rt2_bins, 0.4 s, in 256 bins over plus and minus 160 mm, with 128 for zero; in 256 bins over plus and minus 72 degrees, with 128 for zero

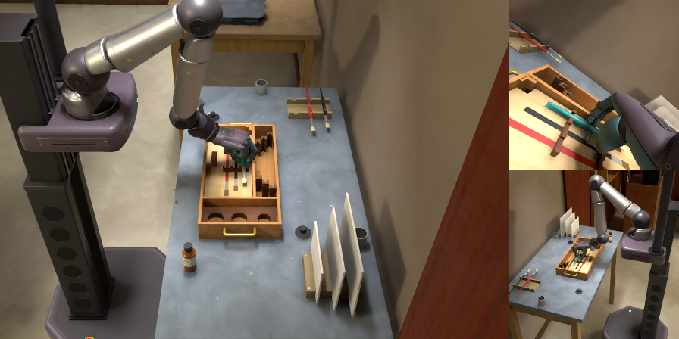R 459 39 65, 29 1 -96, 96 -2 29, 14, tips 15 30 124, 23 58 125, 6 59 125, -10 42 56, -21 42 51. Base. Camera 446 -1165 1108, 3 74 -67, 100 -2 2

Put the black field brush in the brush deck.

0 128 128 137 128 128 128 216 127 127 128 128 128 128 128 128 128 128 128 128 128 128 128 128 128 128
